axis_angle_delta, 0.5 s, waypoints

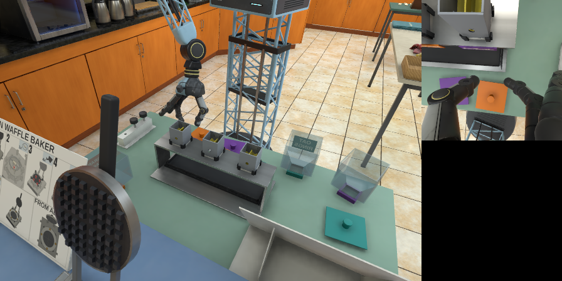R 538 124 159, 27 18 -94, 29 -95 -10, 52, tips 0 -39 176, 30 123 158, 0 37 178, -30 125 157. Camera 1123 800 732, -58 -54 -61, -69 72 2

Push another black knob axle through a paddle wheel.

position: 4.7 -18.2 -0.9; rotation: -0.33 0.94 0.02 32.3; gripper: 5.2; thumb: 0.0 0.0 0.0; index: 0.0 0.2 -0.1; middle: 0.0 0.0 0.0; ring: 0.0 0.0 0.1
